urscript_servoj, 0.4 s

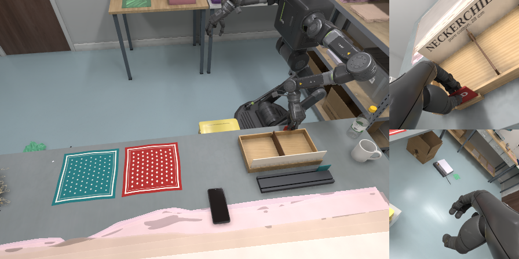R joints 78 19 -59 106 46 -108 66, 487 -35 324, -1 0 -100, 100 0 -1, 40, tips 15 19 124, 24 74 125, 6 75 125, -10 40 66, -21 39 59. L joints 24 95 -71 129 31 -85 146, 206 519 67, -2 9 -100, -2 -100 -9, 0, tips 15 -39 124, 25 -52 126, 7 -53 125, -10 -43 56, -22 -42 51. Torso joints 310. Base. Camera 895 1246 1081, -14 -62 -77, -98 21 1
servoj([1.3670, 0.3306, -1.0336, 1.8530, 0.7963, -1.8906, 1.1595]) # right
rq_move(148) # right
set_thumb([0.015, 0.019, 0.124]) # right
set_index([0.024, 0.074, 0.125]) # right
set_middle([0.006, 0.075, 0.125]) # right
set_ring([-0.010, 0.040, 0.066]) # right
set_little([-0.021, 0.039, 0.059]) # right
servoj([0.4181, 1.6541, -1.2309, 2.2511, 0.5412, -1.4873, 2.5497]) # left
rq_move(255) # left
set_thumb([0.015, -0.039, 0.124]) # left
set_index([0.025, -0.052, 0.126]) # left
set_middle([0.007, -0.053, 0.125]) # left
set_ring([-0.010, -0.043, 0.056]) # left
set_little([-0.022, -0.042, 0.051]) # left
set_torso([0.310])
set_base([0.000, 0.000, 0.0000])

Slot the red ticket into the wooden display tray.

rq_move(147) # right
set_ring([-0.010, 0.041, 0.066]) # right
servoj([0.4072, 1.6486, -1.2414, 2.2272, 0.5293, -1.4357, 2.5397]) # left
set_thumb([0.018, -0.053, 0.119]) # left
set_index([0.022, -0.045, 0.123]) # left
set_middle([0.006, -0.046, 0.121]) # left
set_little([-0.021, -0.041, 0.051]) # left
set_base([0.000, 0.000, -0.0004])
